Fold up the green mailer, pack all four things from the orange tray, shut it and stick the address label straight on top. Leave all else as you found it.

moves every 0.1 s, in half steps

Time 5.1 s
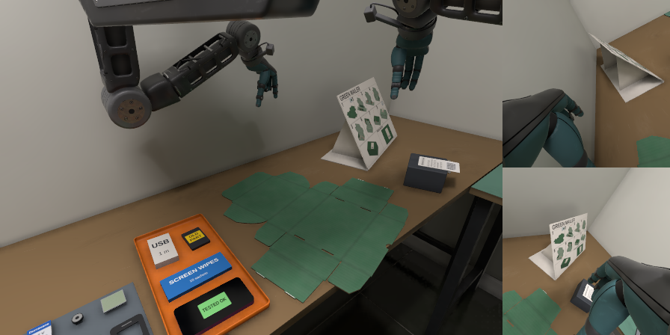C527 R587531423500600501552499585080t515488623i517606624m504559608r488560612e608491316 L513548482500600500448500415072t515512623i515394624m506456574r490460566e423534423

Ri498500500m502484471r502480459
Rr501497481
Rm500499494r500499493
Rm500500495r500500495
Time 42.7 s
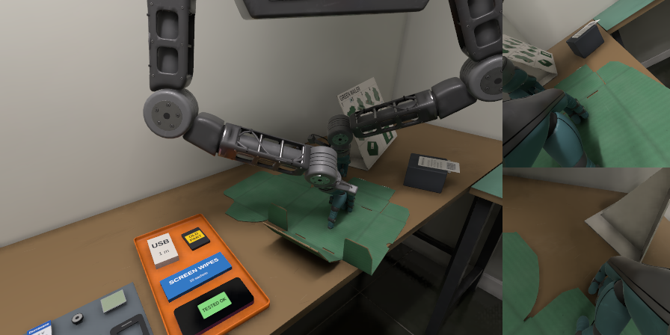C527 R566620462489597480545523586024t516520608i516574608m506543574r490540565e636525418 L560617415501600501433501426084t515504625i523403626m505405624r490460566e458534400

R500520496 L494524496m503494503
R500514496t500498499 Lm503493503
Ri499504502 Li501498499
Ri499506503 Lm504491503
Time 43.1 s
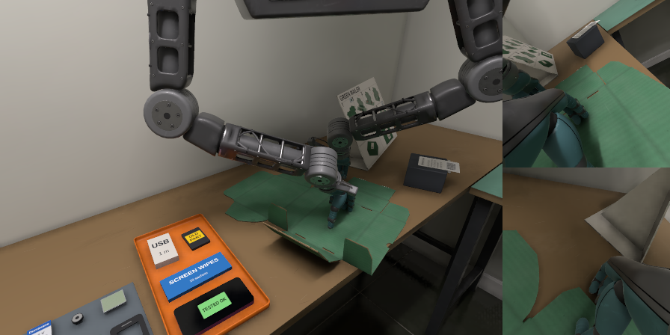C527 R566621462490598481546521586026t516517607i517573605m506544574r490540566e634525417 L560617415501600502433502426085t515505624i524403626m505406624r490460566e458534400

Lm504490503
Ri499507504 Lt500499501m504489503
R498504494 Li500501500m504488503
R496500492i499508505
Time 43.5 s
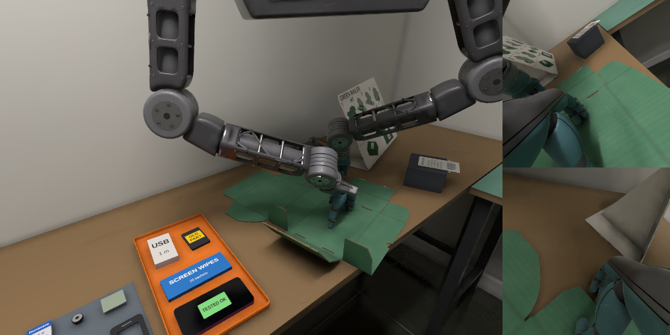C527 R566621462490598481546521586027t516517607i516575606m506544574r490540566e634525417 L560617415501600502433502426085t515504625i524402625m505406625r490460566e458534400

R492500490i499507505 Lm505487502
R491502488i499506504 Lm505486502
R489506484e494504502
R487508481e494504502
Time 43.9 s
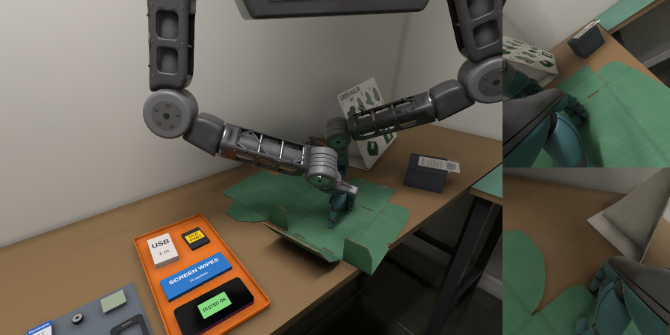C527 R564620460490598481546521586030t516517607i515581608m506544574r490540566e634526417 L560617415501600502433502426084t515504625i524403625m506406625r490460566e458534400

R491508484i500501502 Lm505485501
Ri500499502 Lm505484501
hold
Ri500498502 Lm505484500
Ri500497501 Lt499500499m505483500
R500504490i501496501
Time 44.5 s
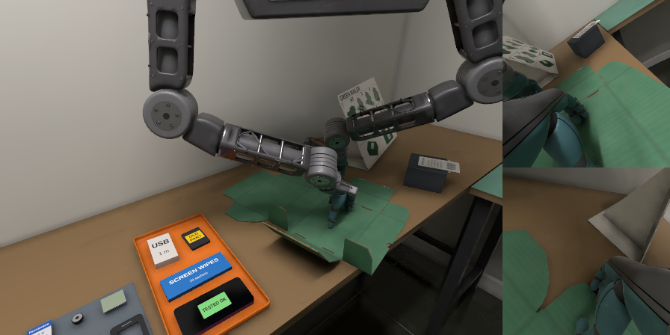C527 R563620460490598481546521586030t516517607i515581608m506544574r490540566e633526417 L559617415501600502433502426084t515503625i524403625m506405625r490460566e458534400

R500500490 Lm506483500
R499490488i501495501
R497480488i501494500
R495470486i501492499 Lt500500501m505483500
